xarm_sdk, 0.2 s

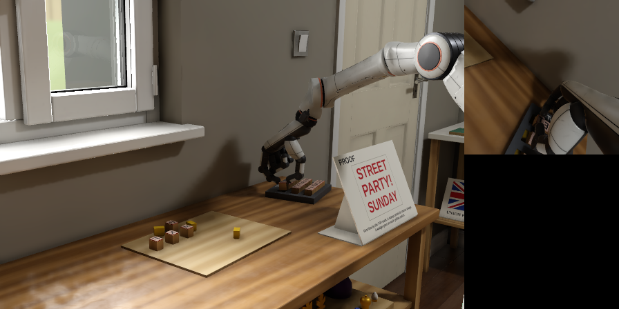R 709 -328 787, -15 3 -99, 99 -3 -15, 7, tips 25 46 155, 25 85 157, 9 64 89, -15 61 80, -31 60 72. Base. Camera 179 1162 1218, 42 -88 -21, -90 -43 1
arm.set_servo_cartesian([709.1, -328.5, 787.2, -171.5, -1.3, 87.8])
arm.set_gripper_position(46)
arm.move_thumb(24.6, 45.9, 155.1)
arm.move_index(25.3, 84.7, 157.0)
arm.move_middle(9.4, 64.5, 89.2)
arm.move_ring(-14.7, 60.9, 79.8)
arm.move_little(-31.5, 59.8, 72.5)
base.move(0.0, 0.0, 0.0)

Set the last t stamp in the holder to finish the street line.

arm.set_servo_cartesian([713.3, -329.3, 784.0, -171.9, -1.2, 87.8])
arm.set_gripper_position(0)
arm.move_thumb(25.7, 58.8, 149.8)
arm.move_index(27.9, 72.8, 151.6)
arm.move_middle(9.4, 63.7, 90.0)
arm.move_ring(-15.0, 61.3, 79.4)
arm.move_little(-30.9, 59.7, 72.6)
base.move(0.0, -0.1, 0.0)
